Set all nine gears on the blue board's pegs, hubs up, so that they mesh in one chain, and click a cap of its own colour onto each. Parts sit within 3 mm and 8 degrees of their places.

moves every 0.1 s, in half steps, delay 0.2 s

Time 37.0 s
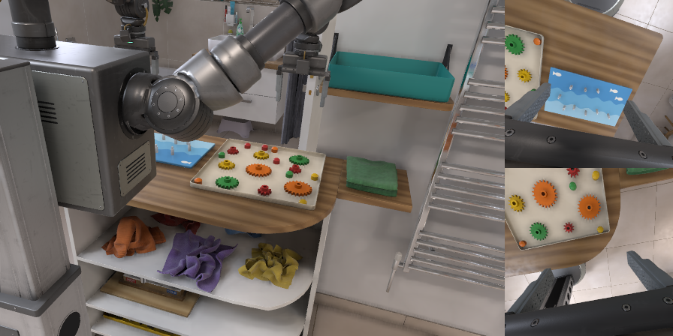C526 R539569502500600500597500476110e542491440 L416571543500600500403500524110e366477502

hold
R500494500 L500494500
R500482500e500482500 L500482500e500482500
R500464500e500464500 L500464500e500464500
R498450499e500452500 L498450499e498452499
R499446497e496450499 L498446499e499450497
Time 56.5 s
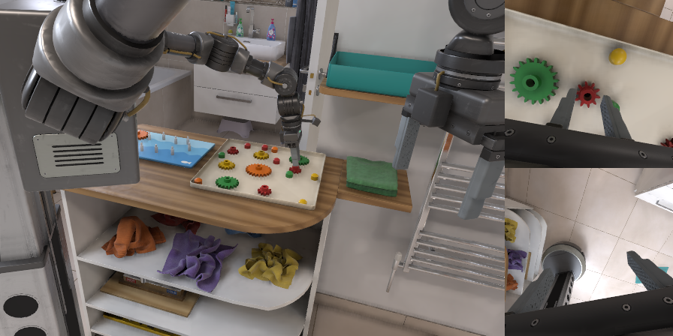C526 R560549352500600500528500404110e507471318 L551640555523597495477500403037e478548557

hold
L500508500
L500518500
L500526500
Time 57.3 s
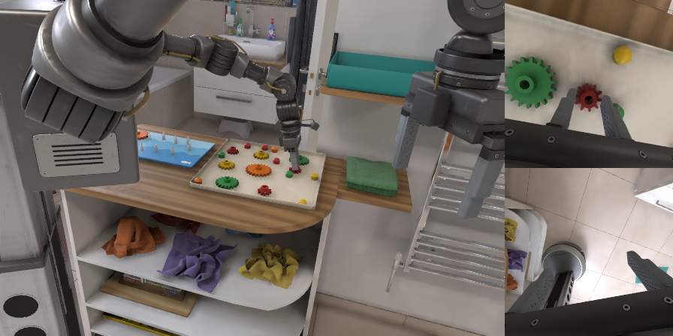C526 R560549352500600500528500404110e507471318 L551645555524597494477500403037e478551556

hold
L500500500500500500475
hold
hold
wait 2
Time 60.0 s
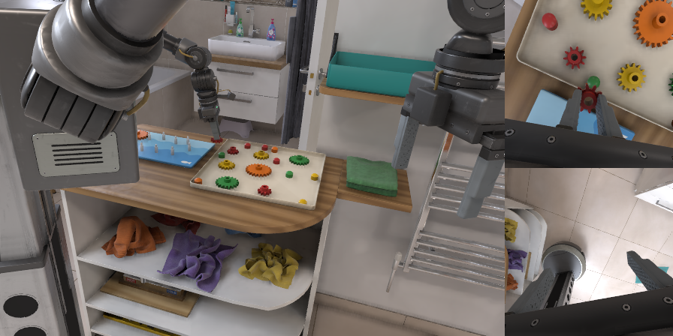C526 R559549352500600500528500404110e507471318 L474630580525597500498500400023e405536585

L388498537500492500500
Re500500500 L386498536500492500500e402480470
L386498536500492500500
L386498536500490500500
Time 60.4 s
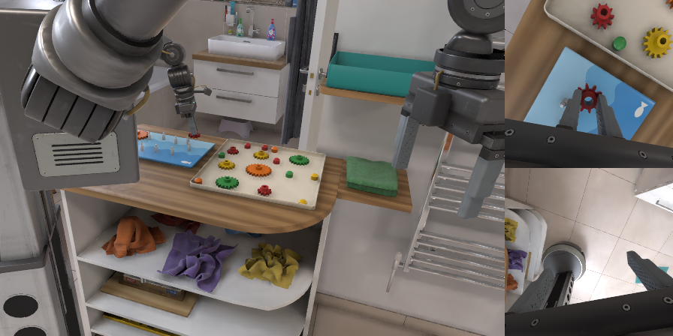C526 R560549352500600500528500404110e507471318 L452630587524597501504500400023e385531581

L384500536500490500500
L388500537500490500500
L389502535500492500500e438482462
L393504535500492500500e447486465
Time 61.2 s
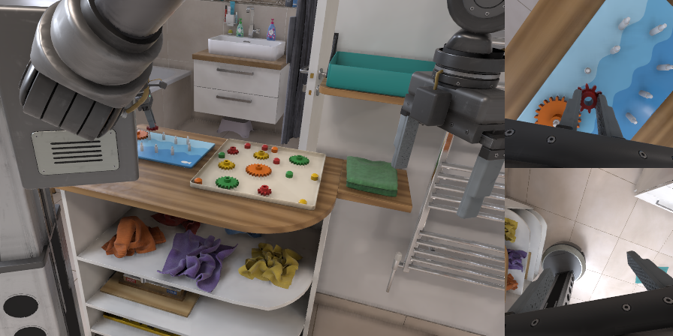C526 R559549352500600500528500404110e507470318 L410631600524597504516500401023e357523567

hold
hold
hold
hold
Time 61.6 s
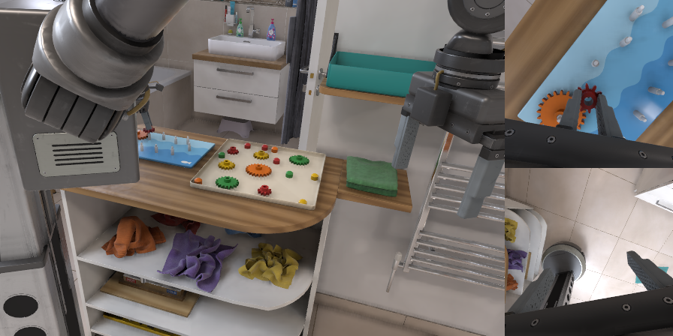C526 R560549352500600500528500404110e507471318 L408633601523597505518500402023e357524566

L500504500498500499500
L500508500
L500510500
L500512500
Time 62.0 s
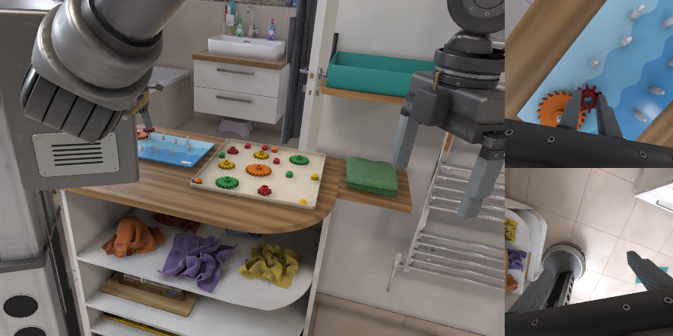C526 R559549352500600500528500404110e507471318 L408633601523597504518500402023e357524566

L500512500
L500512500
L501512498
L500512500
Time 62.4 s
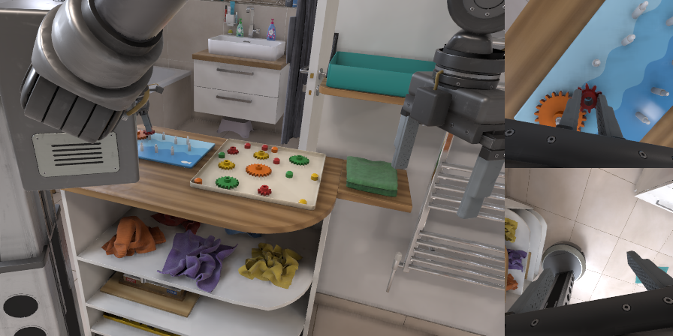C526 R559549352500600500528500404110e507471318 L408636602524597504518500402023e358525567

L500512500
L498512499
L500512500
L500512500
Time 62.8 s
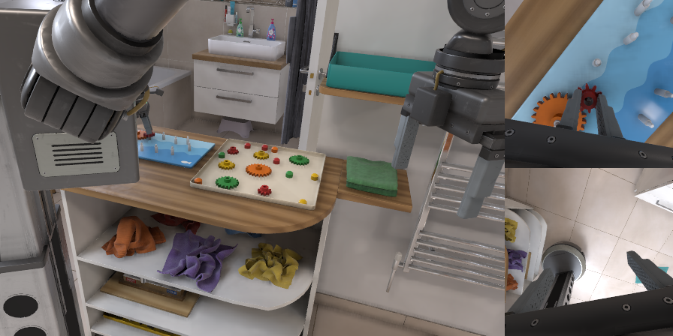C526 R559549352500600500528500404110e507471318 L408638601523597504518500402023e359526568

L500512500
L500512500
L500512500
L500510500
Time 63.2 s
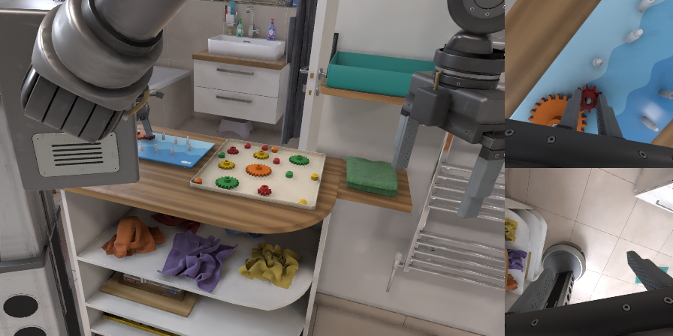C526 R559549352500600500528500404110e507471318 L408641602523597504518500402023e360527569

hold
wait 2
L501500498501502498515
hold
L498500499500500500500
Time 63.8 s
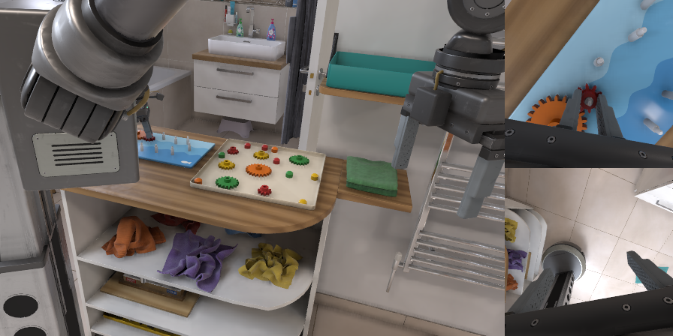C526 R559549352500600500528500404110e507471318 L408642602523597504518500402023e361528570

hold
hold
hold
L500494500
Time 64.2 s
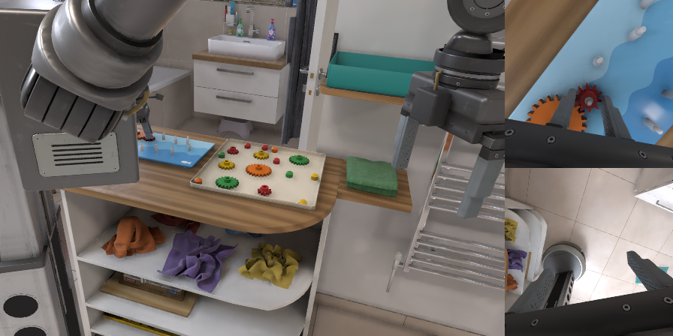C526 R559549352500600500528500404110e507471318 L407642601524597504518500402038e361528570

L500478500
L511458498
L534442494501502498500e485484490
L564438488e501494498
L593456486501502496500
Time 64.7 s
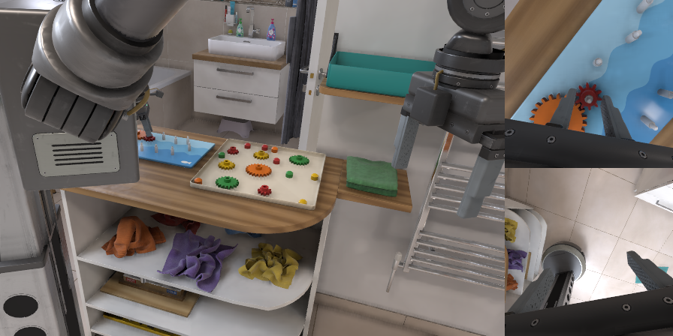C526 R559549352500600500528500404110e507471318 L408638602524597504518500402038e359526569

L612480480500504496500
L622492482500504496500
L620500481500504496500
L618502480500504496500
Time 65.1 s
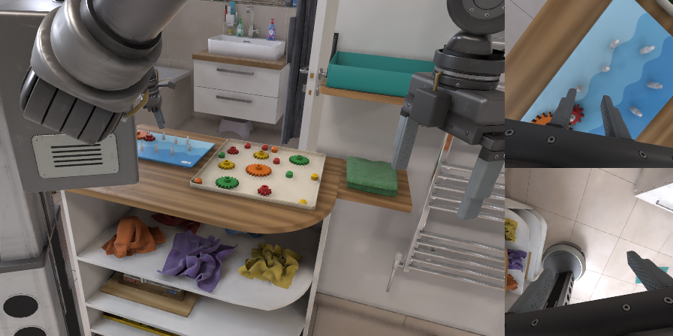C526 R559549352500600500528500404110e507471318 L424629599526596504516500401038e363526571

L621502479502504494500
L619502479502502494500
L619502479500502496500
L618504480500504496500
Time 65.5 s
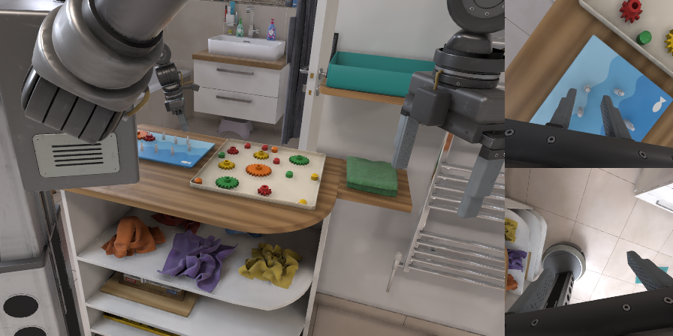C526 R559549352500600500528500404110e507471318 L448630595529596504513500401038e377529578

L618504480501504496500
L618506480502504494500e600516518
L618504480
L620504481500504494500
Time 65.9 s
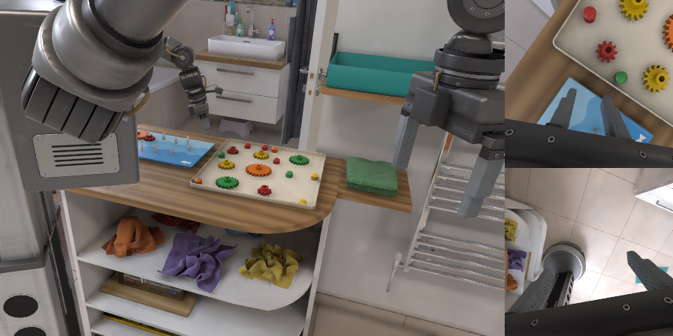C526 R559549352500600500528500404110e507471318 L472630591532595503511500401038e396534583

L619506479
L618508480500504494500
L618506480
L616508482502504494500
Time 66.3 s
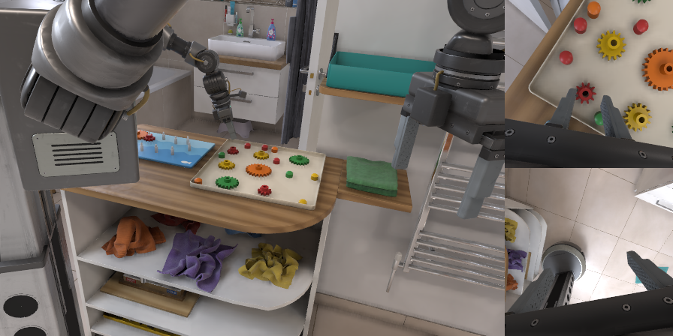C526 R559549352500600500528500404110e507471318 L495632587535594503509499400038e416537585

L621506479502504494500
L618508480e608514468
L619506479500502496500e608512462
L618506482500502494500
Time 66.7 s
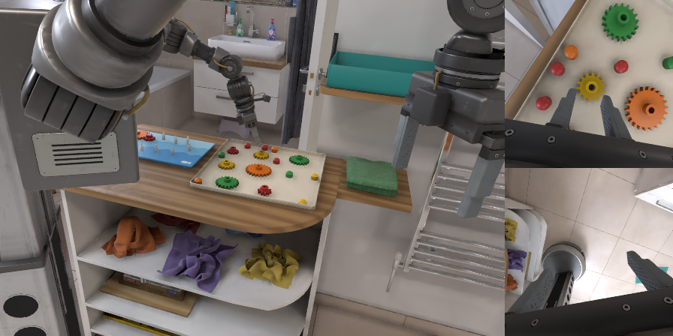C526 R559549352500600500528500404110e507471318 L518633583538592502506500400038e437541581

L614510481500504494500
L610514481502504494500
L596520483502504494500
L568524489
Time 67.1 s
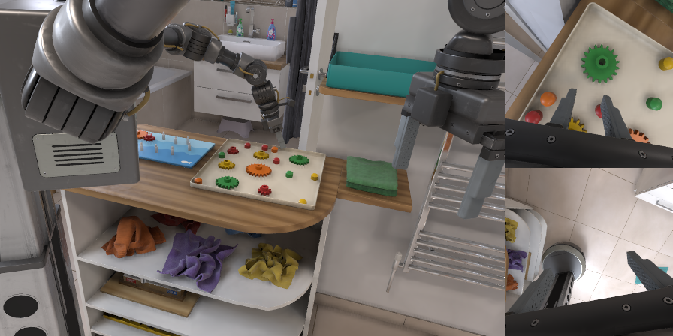C526 R560549352500600500528500404110e507471318 L542635579541591501504499400038e458544573

L536524494
L513514499501500498500
hold
hold
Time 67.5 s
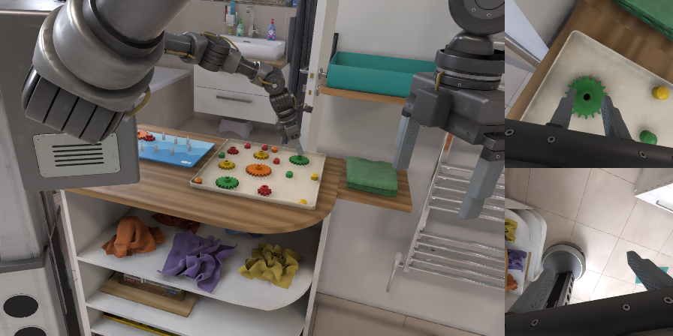C526 R560549352500600500528500404110e507471318 L557639577543590501502500400038e472550562

hold
L500510500
L500520500
L500526500
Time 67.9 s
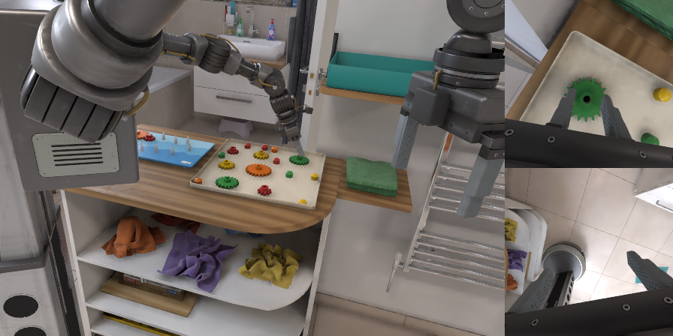C526 R559549352500600500528500404110e507471318 L557640577544590501502500400038e472550561

L499524502
L500514500
hold
L500500500
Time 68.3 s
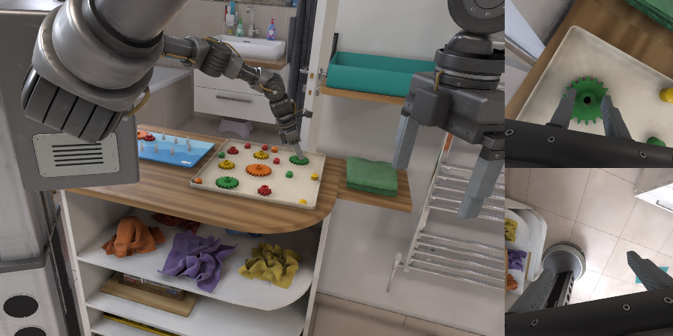C526 R560549352500600500528500404110e507471318 L557644577544590501502500400038e473553560

hold
hold
L500500500500500500474
hold
hold
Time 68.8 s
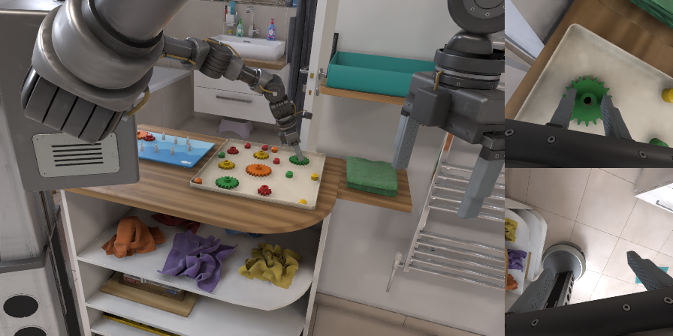C526 R559549352500600500528500404110e507471318 L557645577544590501502500400038e474554559

hold
hold
hold
L500490500
L500474500
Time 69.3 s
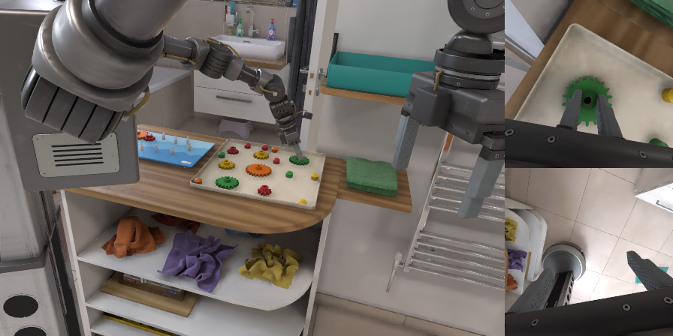C526 R560549352500600500528500404110e507471318 L557645577544590501502500400022e474554559

L484456503
L457444507
L425448517500502500500
L401462520
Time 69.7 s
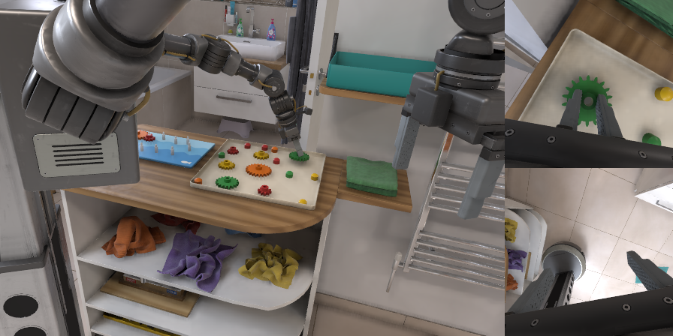C526 R560549352500600500528500404110e507471318 L556639577544590501502500400022e472551562

L387482522
L383490522498502499500
L383494522
L385492523
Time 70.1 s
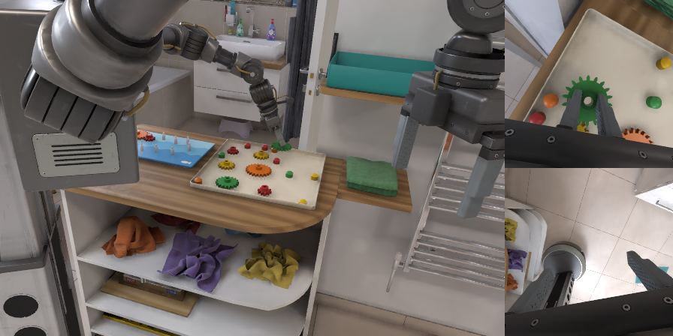C526 R559549352500600500528500404110e507471318 L536633581544590501501500400022e453544575

L385492521499502502500e396478527
L383494522e396474521
L385494523500502500500
L385494523498502499500
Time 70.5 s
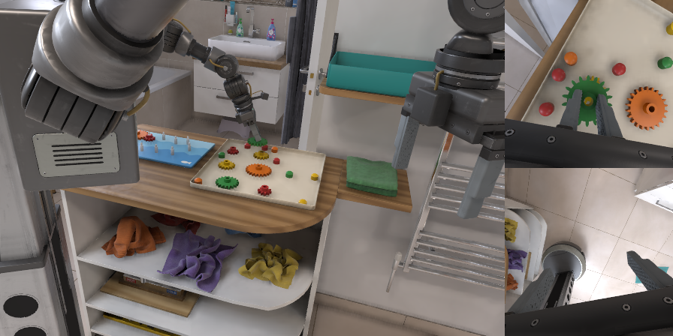C526 R559549352500600500528500404110e507471318 L513631585544590500500500400022e430540583

L383494522
L383494522500502500500
L383494522
L385496523500502500500
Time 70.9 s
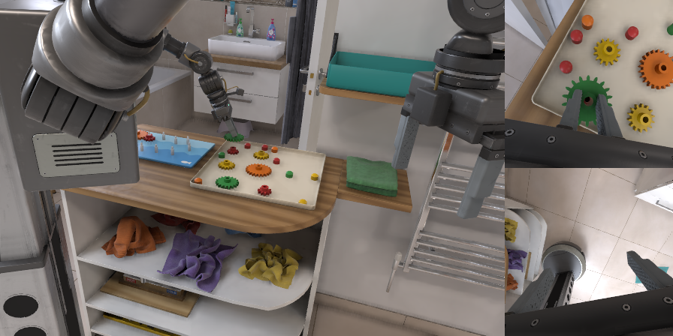C526 R559549352500600500528500404110e507471318 L490630590544590499499500400022e409537585

L385496523
L385496523499502502500
L385498523499502502500
L383498522500502500500
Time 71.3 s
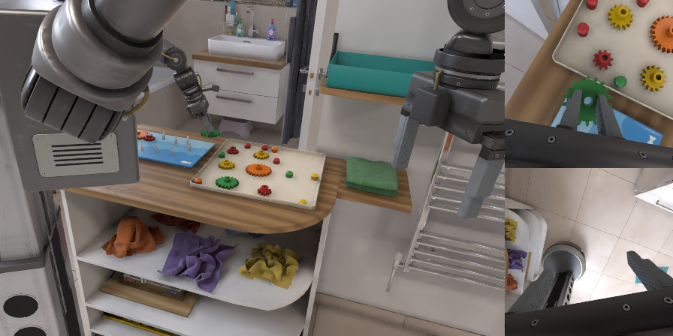C526 R559549352500600500528500404110e507471318 L467629594544590499498500400022e389533582

L383500522500502500500e420480468
L383500522500502500500
L387502522
L389504522500502500500
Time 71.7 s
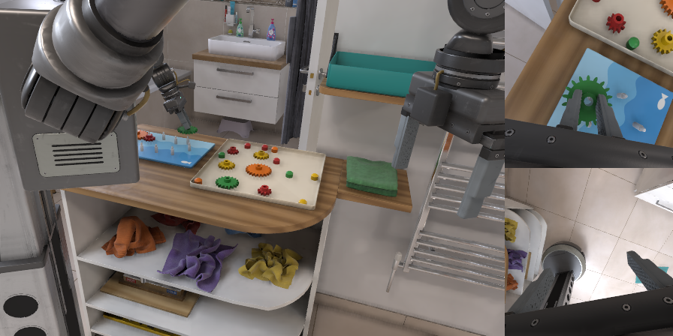C526 R559549352500600500528500404110e507471318 L444629599544590499497500400022e372528576

L409510519
L438518511
L468520505
hold
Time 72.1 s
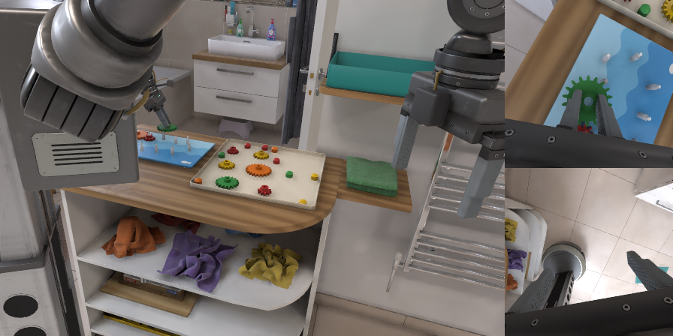C526 R559549352500600500528500404110e507471318 L424630603544590498496500400022e362524570

hold
hold
hold
L500500500
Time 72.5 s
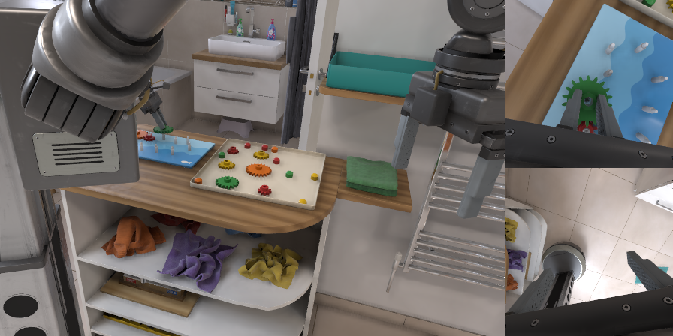C526 R560549352500600500528500404110e507471318 L422632603544590498496500400022e362524570

L500504500
L500508500
L501512498e502512501
L500512500
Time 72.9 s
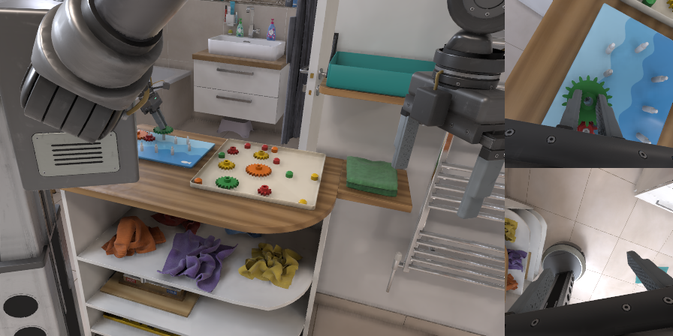C526 R559549352500600500528500404110e507471318 L422633603544590498496500400022e362524570

L500512500
L500510500
L500512500
L500512500
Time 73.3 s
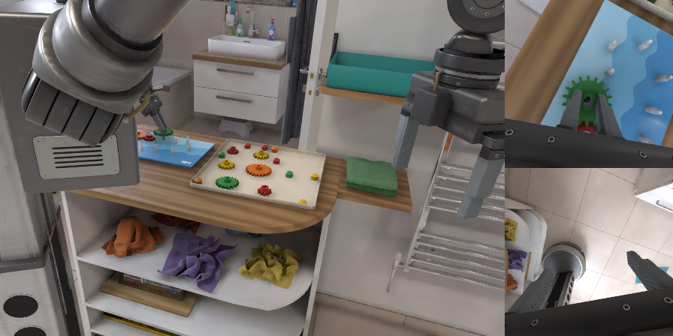C526 R559549352500600500528500404110e507471318 L422635603544590498496500400022e363526570

L500512500
L498512499
L498512499
L500512500
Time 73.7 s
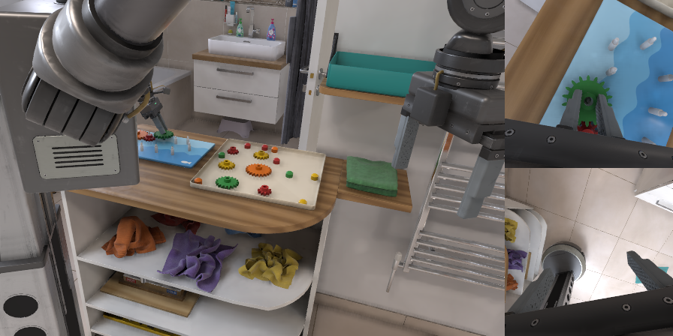C526 R560549352500600500528500404110e507471318 L422638603544590498496500400022e364527571

L500512500
L500512500
L500512500
L500510500
